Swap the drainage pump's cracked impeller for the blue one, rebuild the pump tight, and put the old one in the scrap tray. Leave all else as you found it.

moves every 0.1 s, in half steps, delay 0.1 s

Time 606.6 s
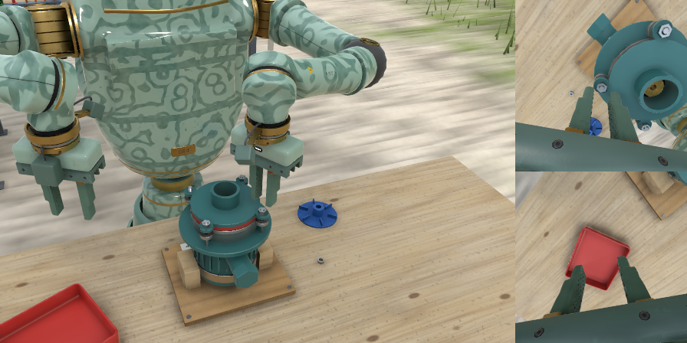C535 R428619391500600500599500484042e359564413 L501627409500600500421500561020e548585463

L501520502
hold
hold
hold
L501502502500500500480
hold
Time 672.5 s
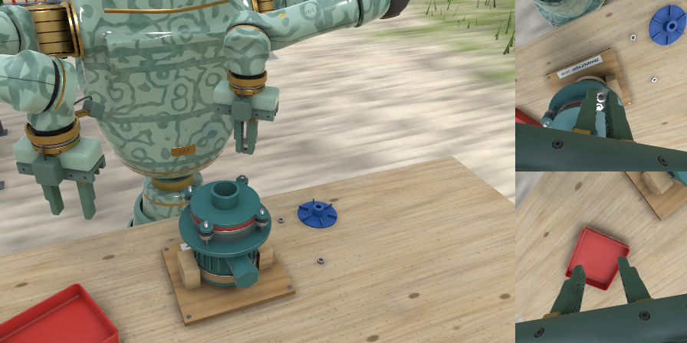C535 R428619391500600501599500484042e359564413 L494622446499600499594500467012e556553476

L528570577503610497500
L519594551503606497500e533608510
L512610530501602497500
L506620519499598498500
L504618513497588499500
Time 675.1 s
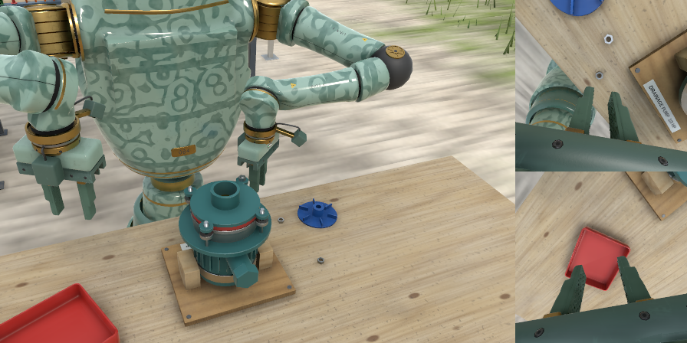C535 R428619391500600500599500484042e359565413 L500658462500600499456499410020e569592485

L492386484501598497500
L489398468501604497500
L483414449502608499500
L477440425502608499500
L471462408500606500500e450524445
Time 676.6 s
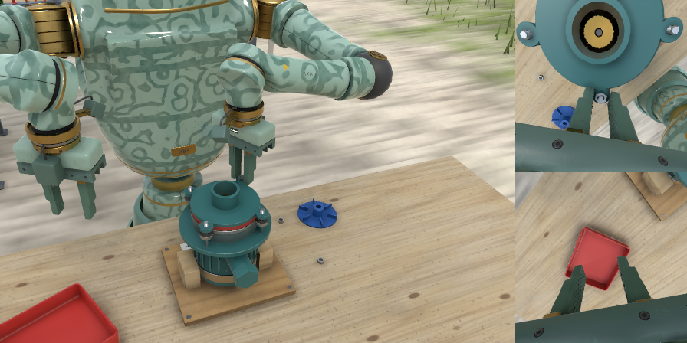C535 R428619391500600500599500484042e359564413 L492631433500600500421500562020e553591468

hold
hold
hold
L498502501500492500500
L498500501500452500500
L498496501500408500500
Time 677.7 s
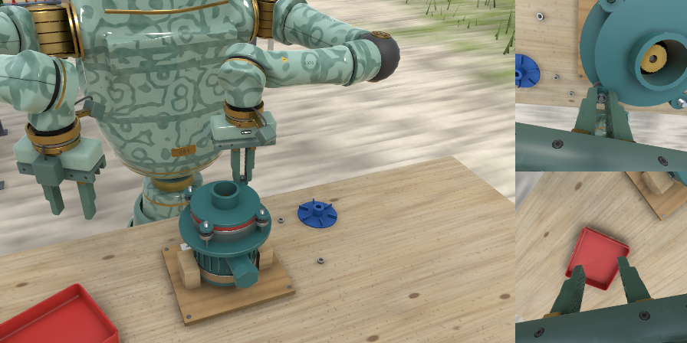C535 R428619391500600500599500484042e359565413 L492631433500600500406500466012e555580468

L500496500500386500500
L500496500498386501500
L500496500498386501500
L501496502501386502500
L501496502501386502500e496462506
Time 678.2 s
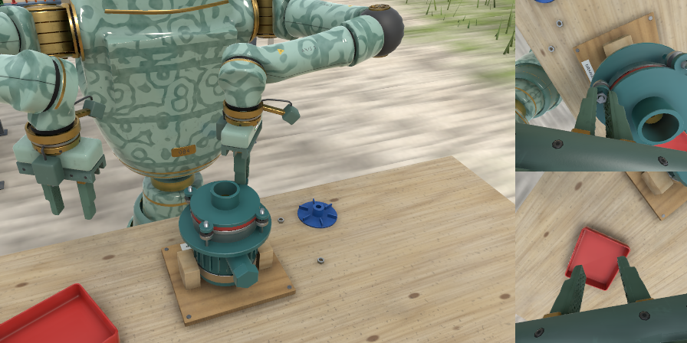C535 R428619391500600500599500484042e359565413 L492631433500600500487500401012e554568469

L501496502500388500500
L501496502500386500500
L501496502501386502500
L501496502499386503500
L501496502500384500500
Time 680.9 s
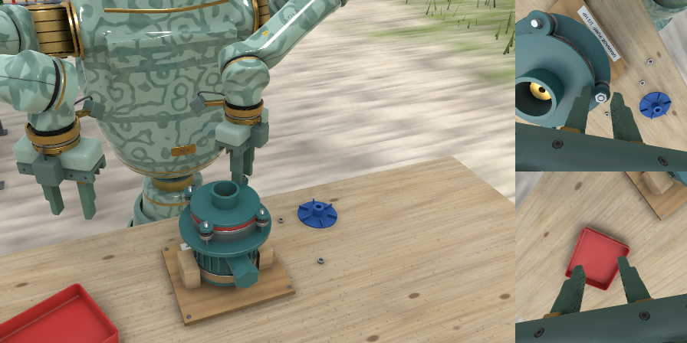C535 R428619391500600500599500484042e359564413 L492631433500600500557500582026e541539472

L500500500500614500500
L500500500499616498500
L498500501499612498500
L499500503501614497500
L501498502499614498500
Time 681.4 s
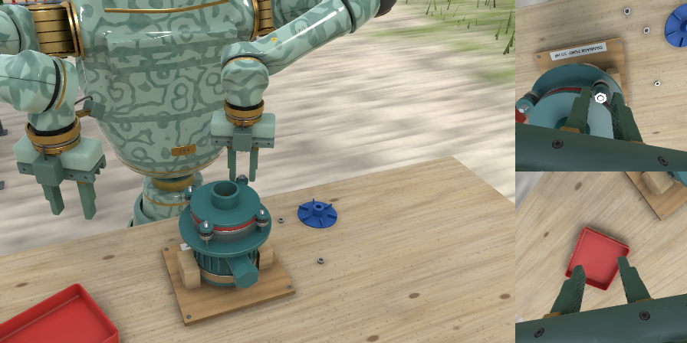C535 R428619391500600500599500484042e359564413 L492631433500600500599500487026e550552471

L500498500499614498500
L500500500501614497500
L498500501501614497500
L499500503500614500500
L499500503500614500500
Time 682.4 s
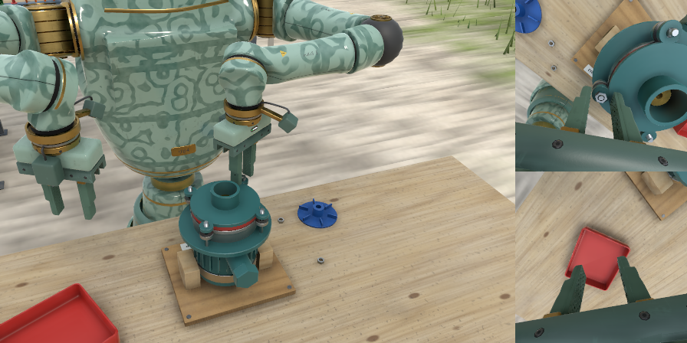C535 R428619391500600500599500484042e359564413 L492631433500600500432500427026e555575469

L498500501499614498500
L498500501501614497500
L501498502499616498500
L501498502500614500500e494546500
L501500502500588500500
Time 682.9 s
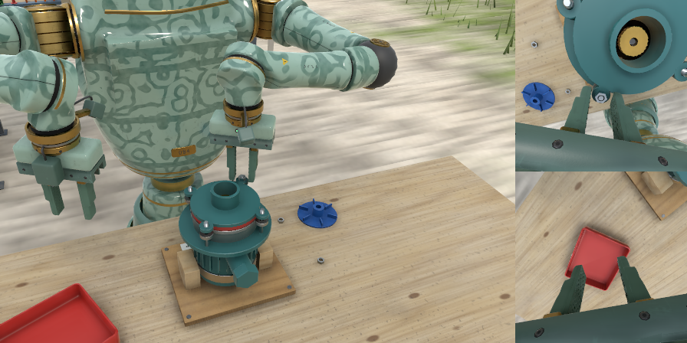C535 R428619391500600500599500484042e359565413 L492631433500600500401500515026e554586468

L498500501499540498500
L498500501499510498500
hold
hold
L501500502500500500474
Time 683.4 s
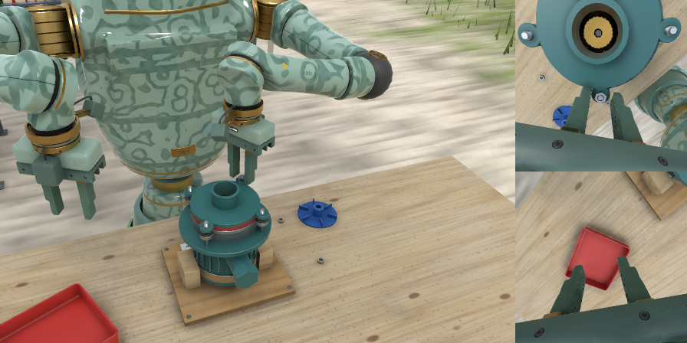C535 R428619391500600500599500484042e359565413 L492631433500600500422500562026e553591468

L501498502500492500500
L498498501501450502500
L498498501501408502500
L500498500500390500500
L500498500500386500500e505462503
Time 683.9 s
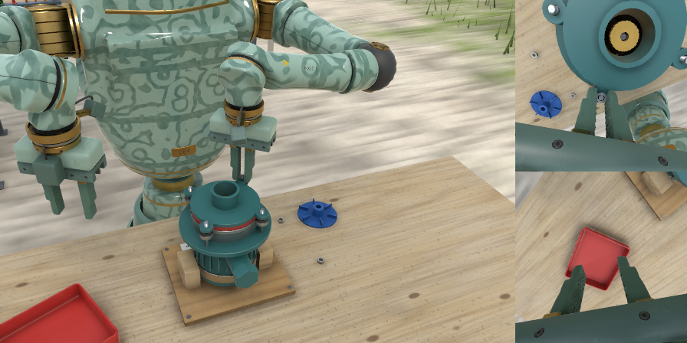C535 R428619391500600500599500484042e359565413 L492631433500600500405500530012e554587468

L500498500499386503500
L500498500499384503500
L500498500501388502500
L500498500500386500500
L501498502500386500500
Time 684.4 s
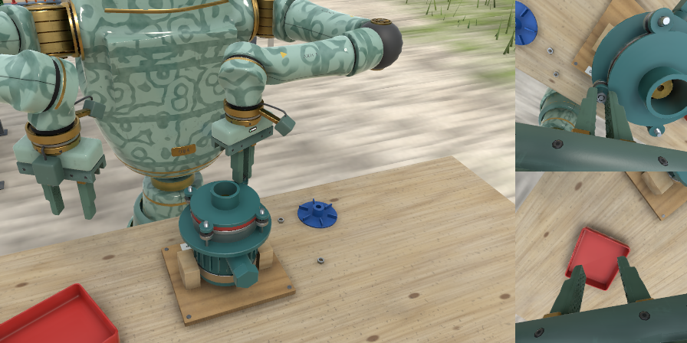C535 R428619391500600500599500484042e359564413 L492631433500600500429500429012e555575469

L503498501501388502500
L503498501501388502500
L501498502500386500500
L501498502500386500500
L501498502500386500500
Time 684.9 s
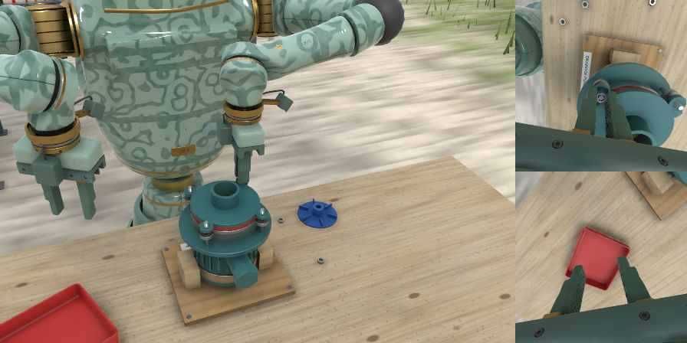C535 R428619391500600500599500484042e359564413 L492631433500600500540500408012e553563469

L501498502500386500500
L501498502501386502500
L501498502501386502500
L501498502501388502500
L501498502500388500500
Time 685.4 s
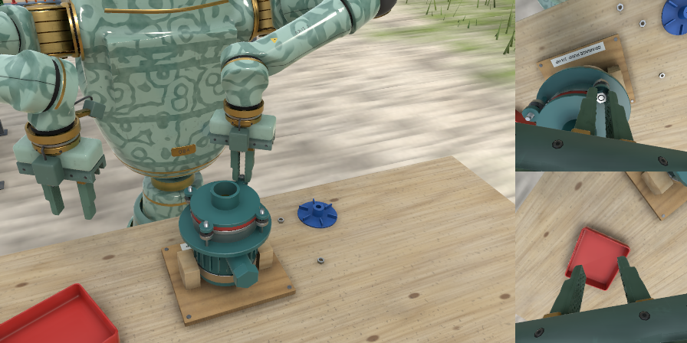C535 R428619391500600500599500484042e359564413 L492631432500600500600500493012e549551471

L501498504500386500500
L501498502501386502500
L501498502501386502500
L501498502500386500500
L501498502500394500500
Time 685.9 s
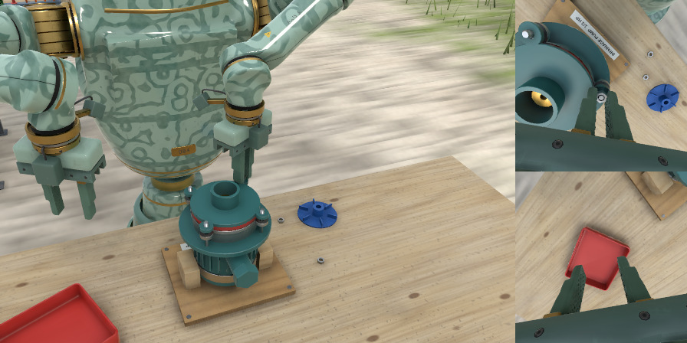C535 R428619391500600500599500484042e359564413 L492631432499600500552500585012e541539472

L501498502500434500500
hold
hold
L501498502500500500500
hold
L501498502500500500514
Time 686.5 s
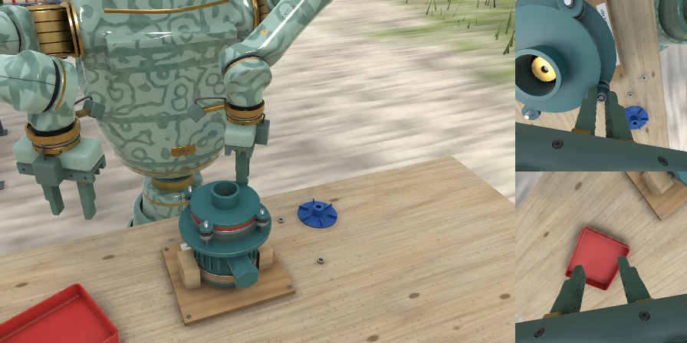C535 R428619391500600500599500484042e359564413 L492631433500600500514500599012e536534473

hold
hold
hold
L498498501499508498500
L498500501499548498500
L501500502500592500500
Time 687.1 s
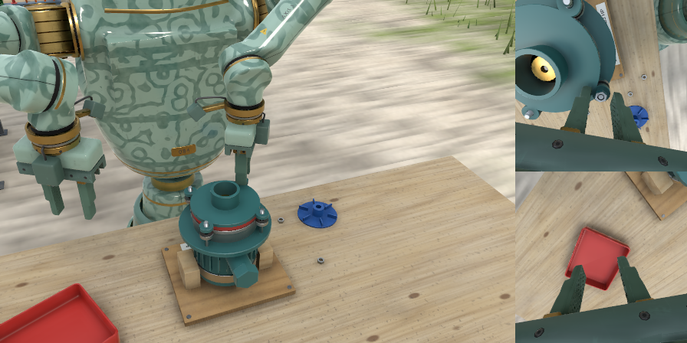C535 R428619391500600500599500484042e359564413 L492630433500600500516500599026e536534473

L503500501500610500500
L500500500499614498500
L498500501499614498500
L498500501499614498500
L501500502501614497500
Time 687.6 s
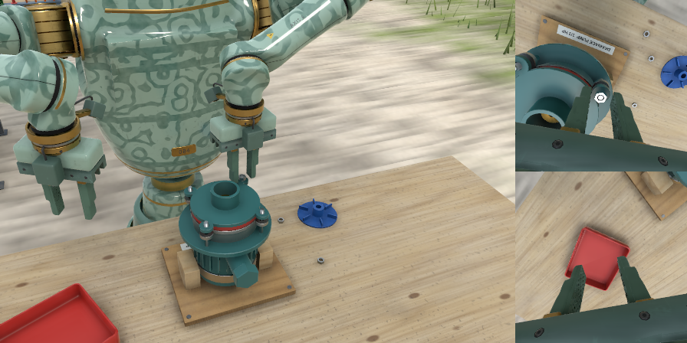C535 R428619391500600500599500484042e359564413 L492630433500600500592500540026e546545471

L501500502501614497500
L498500501502614499500
L498500501500614500500
L500500500499614498500
L501498502499614498500
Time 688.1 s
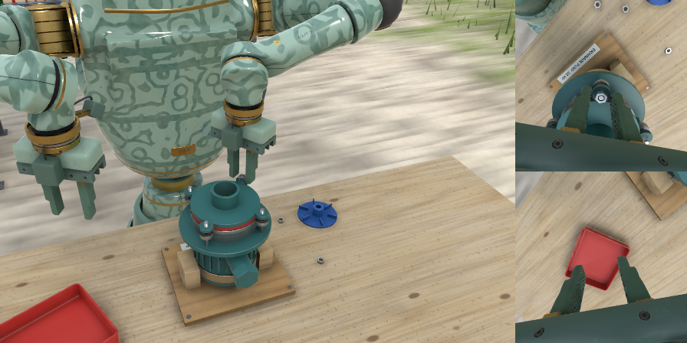C535 R428619391500600500599500484042e359564413 L492630433500600500584500446026e552558470

L501498502499614498500
L499500503499612498500
L498500501501612497500
L500500500501614497500
L500500500500614500500
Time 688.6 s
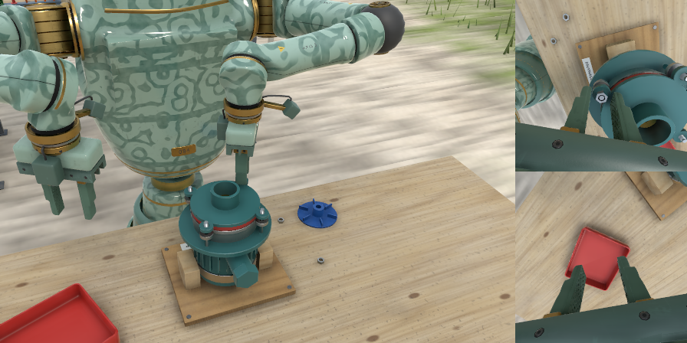C535 R428619391500600500599500484042e359564413 L492630433500600500491500400026e554569469

L501500502500614500500e506548500
L499500503499616498500
L498500501499614498500
L498500501499614498500
L501500502499612498500e495546497
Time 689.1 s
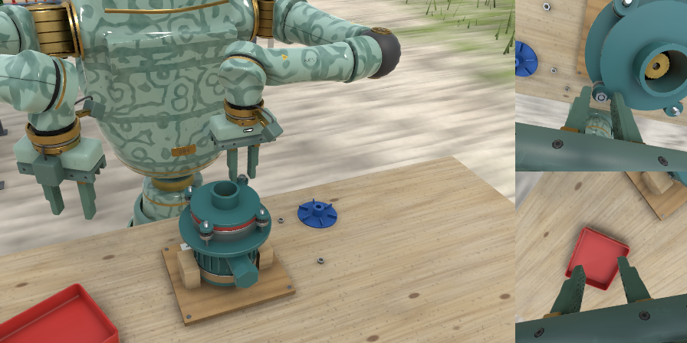C535 R428619391500600500599500484042e359564413 L492630433500600500404500473026e555581468

L501500502499614498500
L499500503500608500500
L498498501500566500500
L498500501499522498500
L501500502
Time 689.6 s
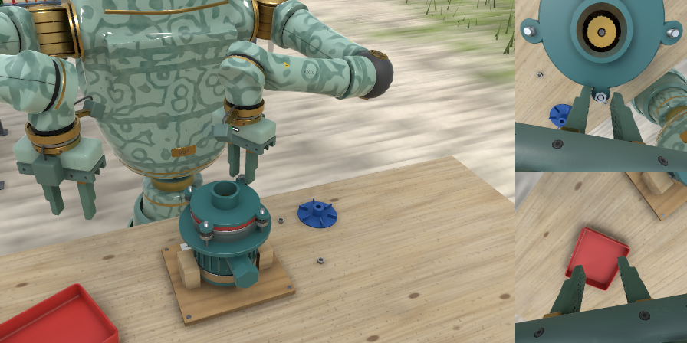C535 R428619391500600500599500484042e359565413 L492630433499600500420500561026e554591468

L501500502500500500500
hold
hold
L500498500500500500474
L500498500500492500500
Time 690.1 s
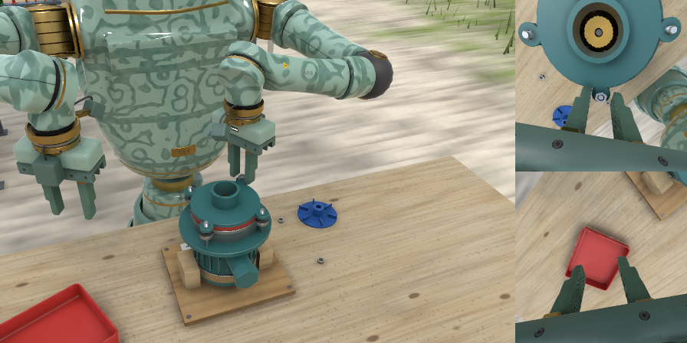C535 R428619391500600500599500484042e359565413 L492631433500600500422500562026e553591468

L499498503500452500500
L499500503501408502500e504468501
L501500502501388502500
L501500502501386502500
L501500502500386500500
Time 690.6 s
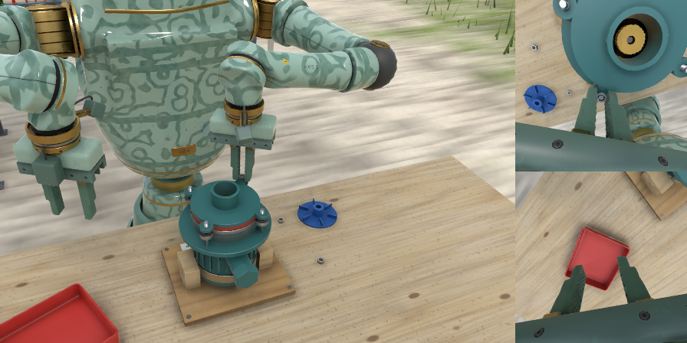C535 R428619391500600500599500484042e359564413 L492630433500600500400500509012e555585468

L501498502500386500500e500460500
L500498500501384502500
L500498500501386502500
L500498500500386500500
L500498500500386500500
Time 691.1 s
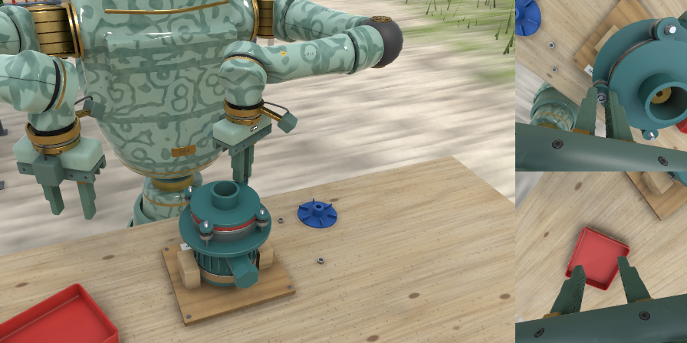C535 R428619391500600500599500484042e359564413 L492630433500600500446500416012e555573469

L500498500500384500500
L501498502500386500500
L501498502499386503500
L501498502499388503500
L501498502500388500500
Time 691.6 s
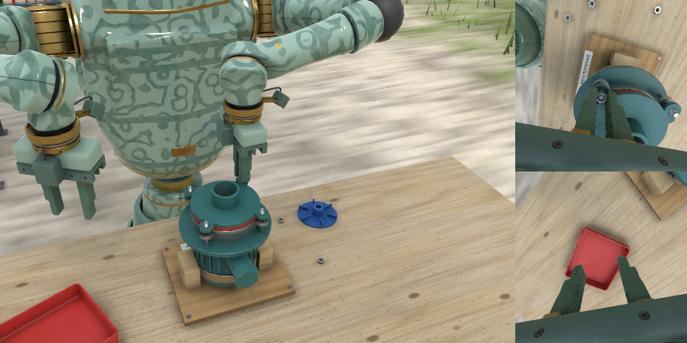C535 R428619391500600500599500484042e359564413 L492630433500600500551500414012e553561470

L501498502500386500500
L501498502501386502500
L501498502501386502500
L501498502500384500500
L501498502500386500500
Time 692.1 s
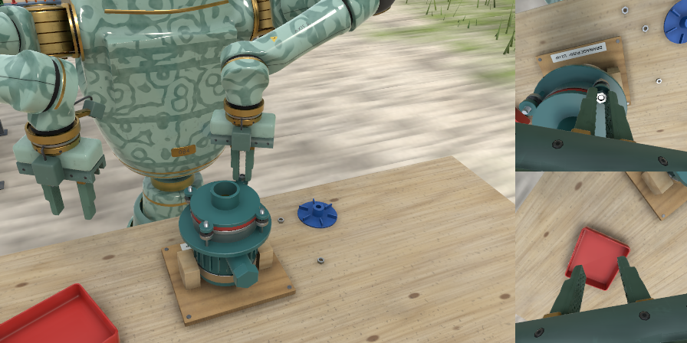C535 R428619391500600500599500484042e359564413 L492630433500600500600500504012e548549471

L501498502501388502500
L501498502500386500500
L501498502500384500500
L501498502498396501500
L501498502498436501500
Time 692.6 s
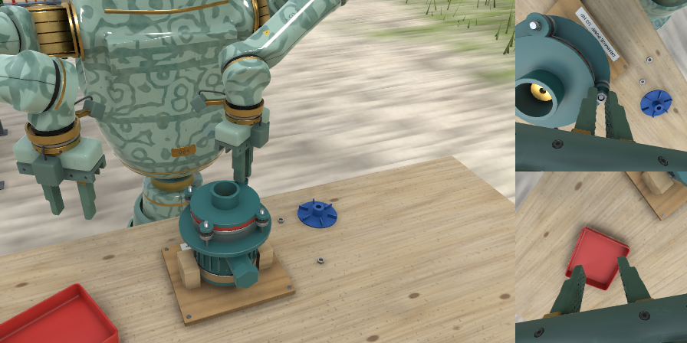C535 R428619391500600500599500484042e359564413 L492630433500600500542500591012e539537473

L501498502500476500500
hold
hold
L501498502500502500514
hold
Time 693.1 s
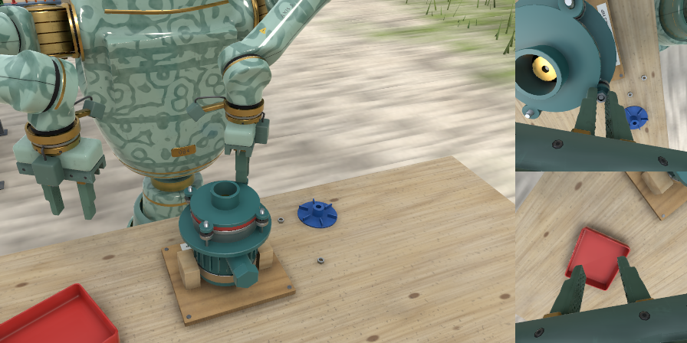C535 R428619391500600500599500484042e359564413 L492630433500600500514500599012e535533474

hold
L500500500
L500500500500508500500
L500500500500548500500
L499498503499590498500
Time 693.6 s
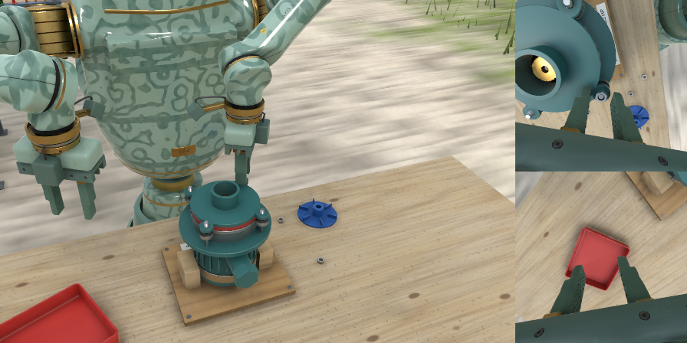C535 R428619391500600500599500484042e359564413 L492630433500600500517500599026e536534473

L499500503499612498500
L498500501502614499500
L500500500502614499500
L500500500499612498500
L501500502499614498500
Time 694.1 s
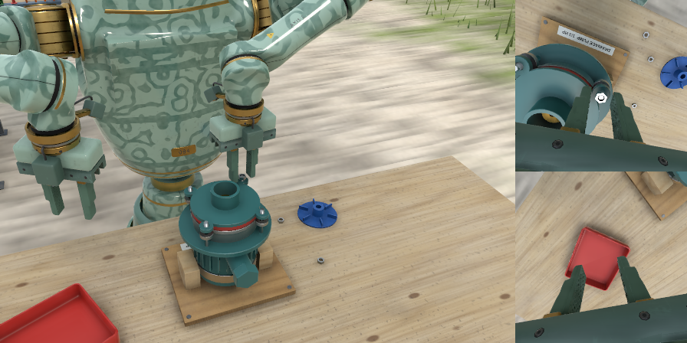C535 R428619391500600500599500484042e359565413 L492630433500600501592500540026e546545471

L499500503500614500500
L500500500500614500500
L500500500499614498500
L499500503499614498500
L499500503499614498500
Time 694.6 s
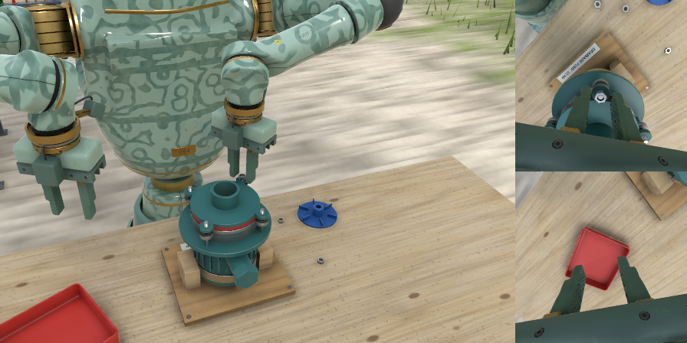C535 R428619391500600500599500484042e359565413 L492630433500600500578500438026e552558470

L500500500499614498500
L500500500501616497500
L501500502501616497500
L499498503500612500500
L499498503500612500500
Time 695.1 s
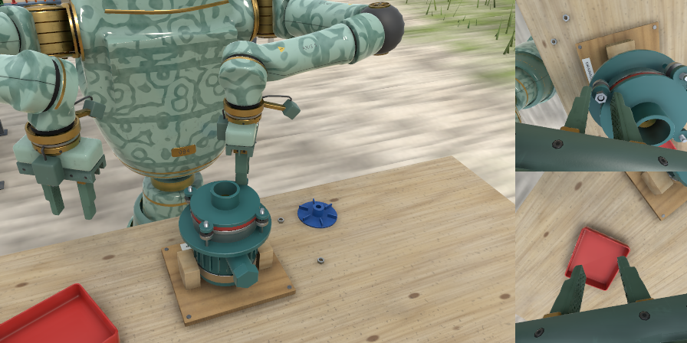C535 R428619391500600500599500484042e359564413 L492630433500600500480500402026e554569469

L500500500499614498500
L500500500499614498500
L498500501499614498500e497548497
L501500502499614498500
L501500502500616500500
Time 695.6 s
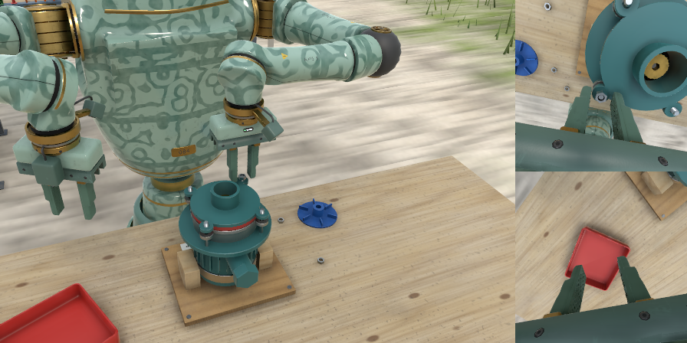C535 R428619391500600500599500484042e359564413 L492630433500600500404500472026e555581468

L499500503500614500500
L498500501499606498500
L500500500499564498500
L500500500500522500500e496514499
hold
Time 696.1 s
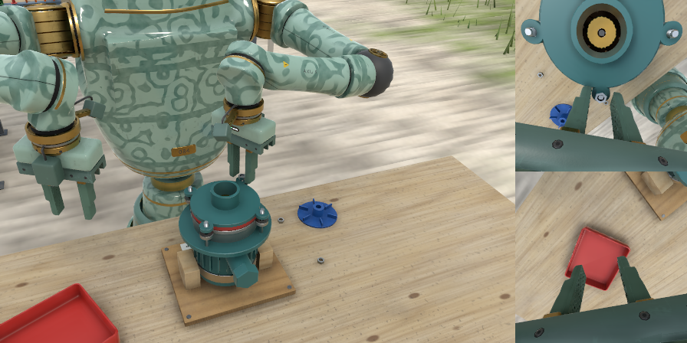C535 R428619391500600500599500484042e359564413 L492630433500600500419500559026e553590468

L499500503500500500500
L499498503500500500474
hold
L500500500500492500500
L501500502500452500500
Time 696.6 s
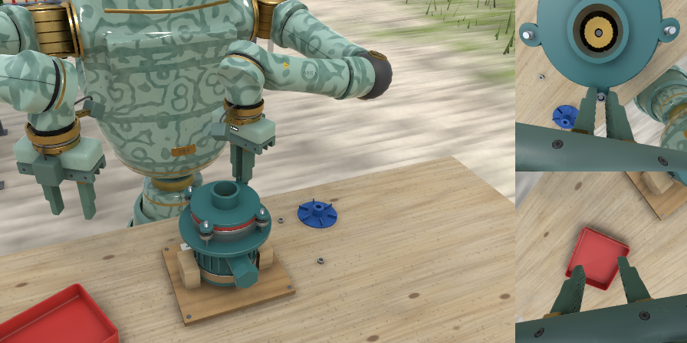C535 R428619391500600500599500484042e359564413 L492630433500600500422500562012e553591468

L501500502500408500500
L501500502500388500500
L501500502500386500500e504460501
L501500502501386502500
L501500502501386502500
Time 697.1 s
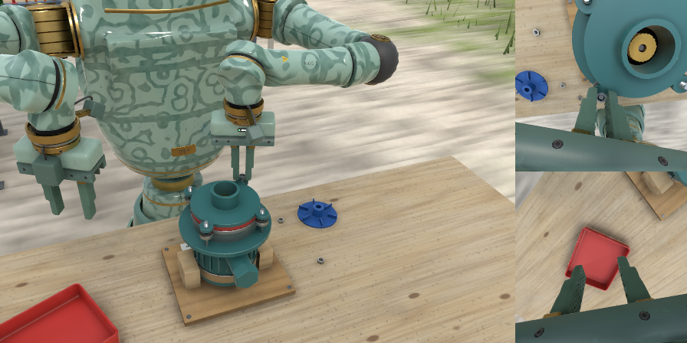C535 R428619391500600500599500484042e359564413 L492630433500600500401500487012e555582468

L501498502500386500500
L501498502500384500500
L501498502500384500500
L501498502498386501500
L501498502498386501500
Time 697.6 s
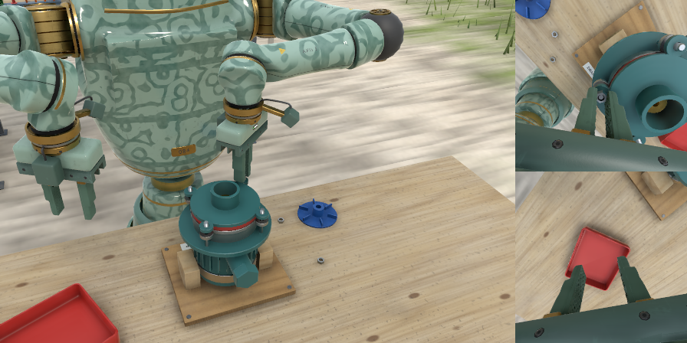C535 R428619391500600500599500484042e359564413 L492630433500600500466500406012e554570469

L501498502501386502500e492466503
L501498502501386502500
L501498502501386502500
L501498502500386500500
L501498502500388500500
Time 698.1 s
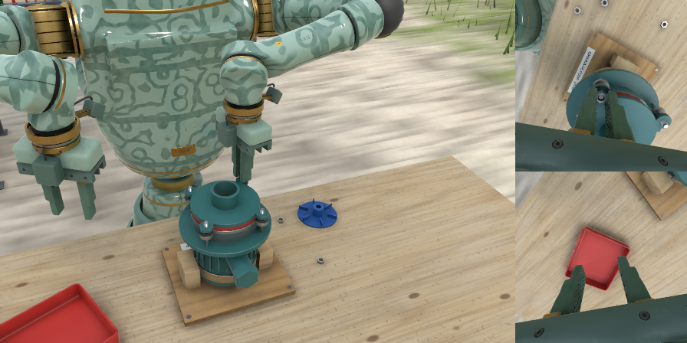C535 R428619391500600500599500484042e359564413 L492630433500600500559500419012e552559470

L501498502500386500500
L501498502500386500500
L501498502499384503500
L501498502498386501500
L501498502500388500500
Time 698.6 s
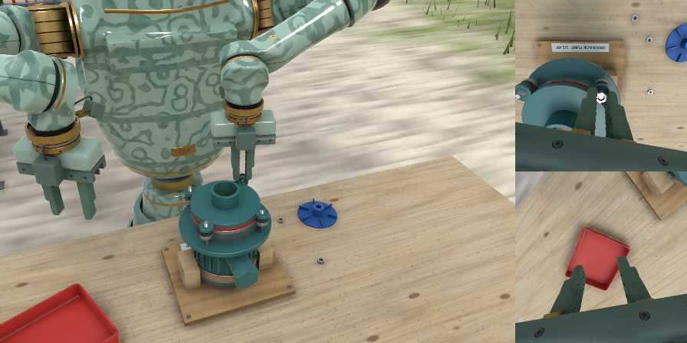C535 R428619391500600500599500484042e359564413 L492630433500600500596500527012e547547471

L501498502500388500500
L501498502500388500500
L501498502498394501500
L501498502498434501500
L501498502500478500500
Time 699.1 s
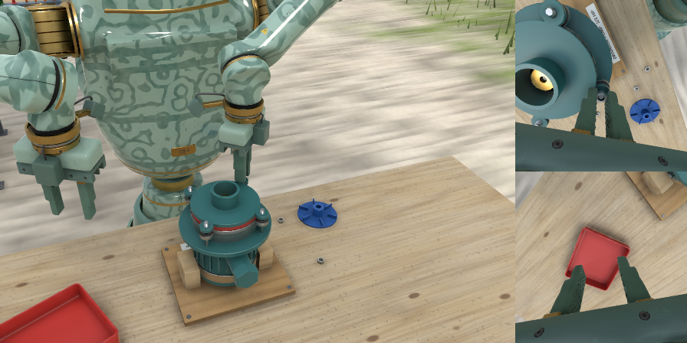C535 R428619391500600500599500484042e359564413 L492630433500600500533500594012e537535473

hold
hold
L501498502500502500514
hold
L501498502500500500500
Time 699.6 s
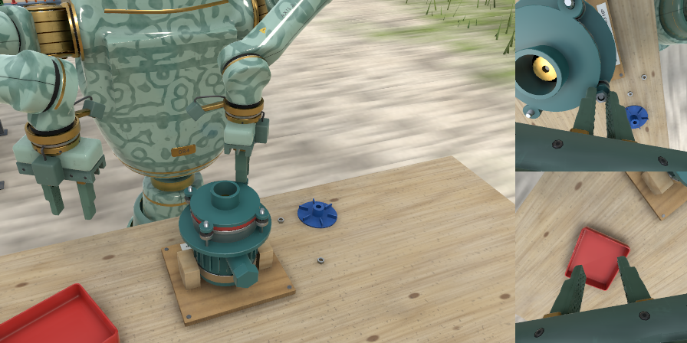C535 R428619391500600500599500484042e359564413 L492630433500600500514500599026e536534473

hold
L498500501500508500500
L498500501500548500500
L498500501500592500500
L501500502499610498500
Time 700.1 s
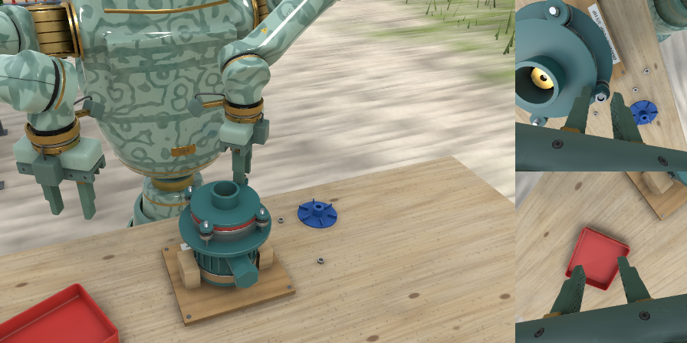C535 R428619391500600500599500484042e359564413 L492630433500600500529500596026e538535473

L503500501499614498500
L500500500501614497500
L498500501501612497500
L498500501500616500500
L501500502500616500500
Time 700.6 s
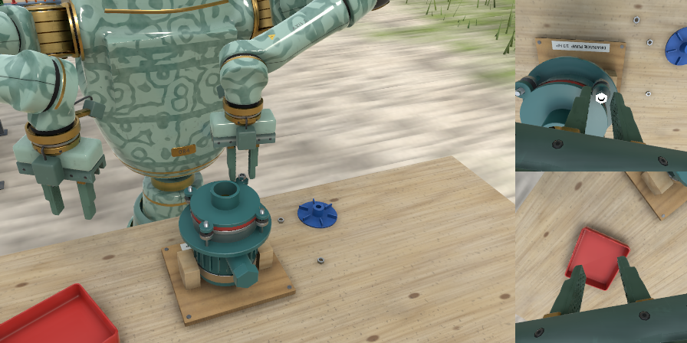C535 R428619391500600500599500484042e359564413 L492630433500600500600500509026e547548471

L501500502499614498500
L498498501501612497500
L498500501501614497500
L500500500499614498500
L501500502500614500500
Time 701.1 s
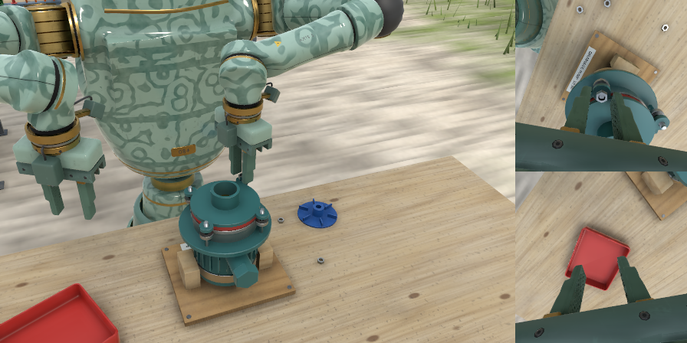C535 R428619391500600500599500484042e359564413 L492630433500600500553500415026e552560470

L501500502499614498500
L500500500499614498500
L500500500501614497500
L499500503501612497500
L499500503500614500500
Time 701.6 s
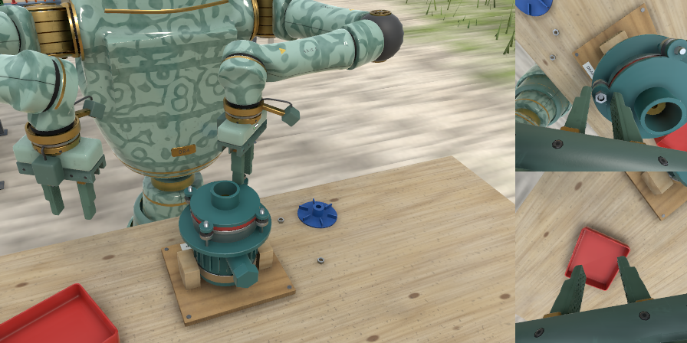C535 R428619391500600500599500484042e359564413 L492630433500600500450500413026e555571469

L501498502500616500500
L500498500499614498500
L498500501499614498500e494546496
L498500501499614498500
L501500502500614500500
